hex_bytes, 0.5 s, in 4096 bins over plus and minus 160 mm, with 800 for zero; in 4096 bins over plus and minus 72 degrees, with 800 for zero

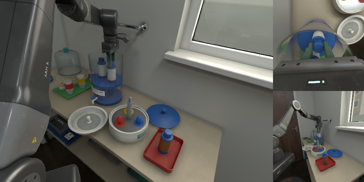R -117 307 718, 0 100 0, -28 0 -96, 31. Base. Camera 1297, 4 55 83, 100 -8 0

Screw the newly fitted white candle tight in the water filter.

7F780480280480894194C800800800
